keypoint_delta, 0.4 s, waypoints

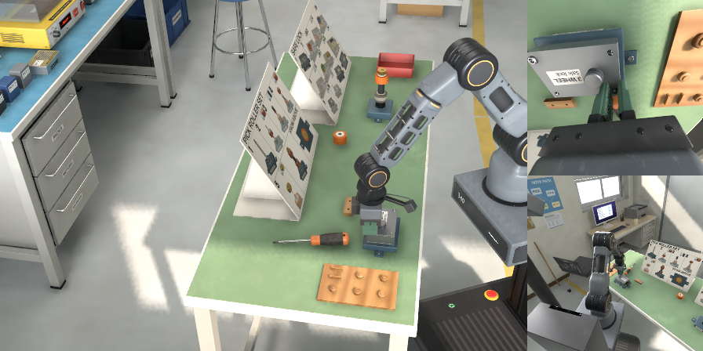R 209 1256 1370, 1 100 0, -12 1 -99, 12. Base. Camera 2142, -3 61 79, 100 5 0

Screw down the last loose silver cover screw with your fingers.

R502500500495500488505500512 B500500500
